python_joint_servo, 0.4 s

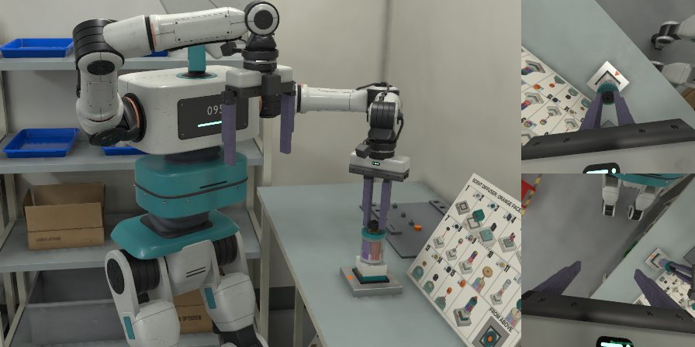R joints 133 22 -104 84 -51 98 -120, 431 -93 1166, 0 0 -100, 0 100 0, 128. L joints 89 50 -84 104 91 -96 165, 457 241 943, 0 0 -100, -93 -37 0, 27. Torso joints 349. Base. Camera 1350 -830 1514, -74 60 -31, 62 78 1
right.servo_j([2.319, 0.387, -1.810, 1.468, -0.896, 1.712, -2.096])
right.gripper.move(0.128)
left.servo_j([1.558, 0.881, -1.463, 1.807, 1.588, -1.669, 2.875])
left.gripper.move(0.027)
torso.move(0.349)
base.move(0.000, 0.000, 0.000)

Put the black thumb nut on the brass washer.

right.servo_j([2.318, 0.385, -1.810, 1.466, -0.896, 1.712, -2.097])
left.servo_j([1.549, 0.881, -1.463, 1.807, 1.580, -1.663, 2.779])
left.gripper.move(0.016)
